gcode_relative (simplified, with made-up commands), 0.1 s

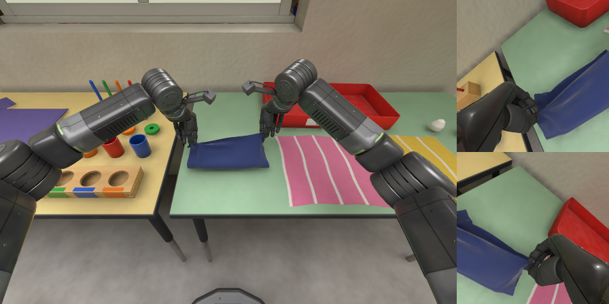R 599 -119 100, -24 6 -97, 97 4 -24, 0, tips 15 45 122, 21 56 125, 4 55 124, -13 52 122, -27 54 109. L 579 118 86, -25 -6 -97, -97 3 25, 0, tips 15 -44 123, 21 -57 125, 4 -55 125, -13 -51 122, -27 -54 109. Base. Head 0 40. Camera 142 0 512, 68 0 -74, 0 -100 0

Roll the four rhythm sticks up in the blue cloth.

T1 G91 G1 X1.8 Y0.1 Z-1.7
T2 G91 G1 X1.9 Y0.0 Z-1.8
